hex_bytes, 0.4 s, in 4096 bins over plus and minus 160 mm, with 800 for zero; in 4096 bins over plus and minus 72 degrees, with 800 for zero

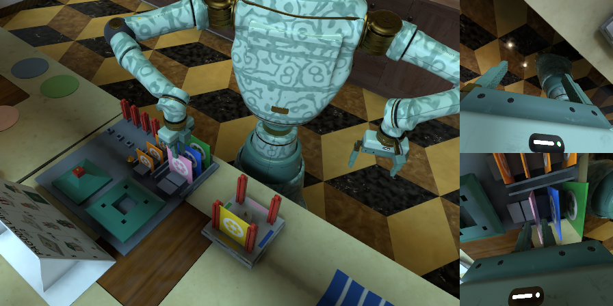R -125 862 777, 0 100 0, 61 0 79, 21. L 450 791 675, -1 100 1, -97 -1 23, 110. Base. Camera 1009, 3 74 67, 100 -5 0

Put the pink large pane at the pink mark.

80C7FEA277FB804800CF4800800800800800800000800800800
